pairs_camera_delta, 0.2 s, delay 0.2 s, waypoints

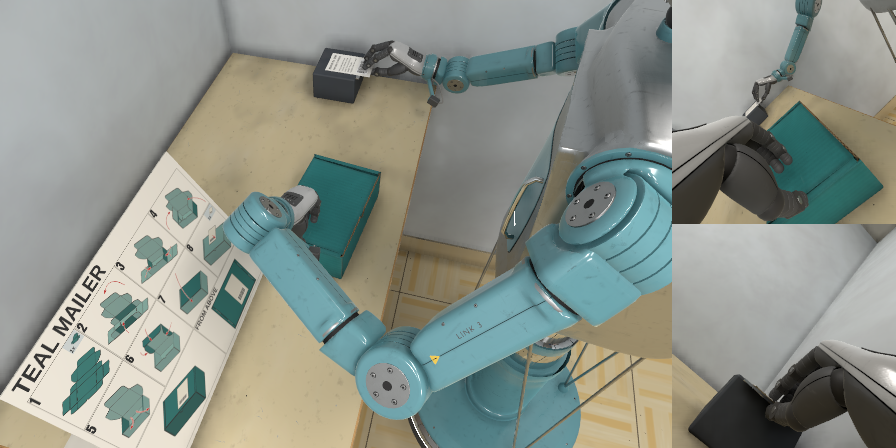R 84 -398 1286, -84 13 53, -48 -64 -60, 3, tips 15 35 125, 21 53 126, 4 53 126. L -55 8 929, 6 48 88, -32 84 -44, 36, tips 15 -21 125, 21 -73 126, 4 -72 125. Base. Camera 1630, 0 -62 -79

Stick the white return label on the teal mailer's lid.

R: position x=+0 y=+0 z=+0 rotation rx=+0.0 ry=+0.1 rz=-0.4 grip=-3 thumb thumb_x=+5 thumb_y=+40 thumb_z=-21 index index_x=-3 index_y=-28 index_z=-15 middle middle_x=+1 middle_y=-14 middle_z=-8 | L: position x=+0 y=+0 z=+0 rotation rx=+0.5 ry=+0.2 rz=+0.4 grip=+1 thumb thumb_x=+0 thumb_y=+0 thumb_z=+0 index index_x=+0 index_y=+0 index_z=+0 middle middle_x=+0 middle_y=+0 middle_z=+0 | base forward=+0 left=+0 turn_left=+0.0
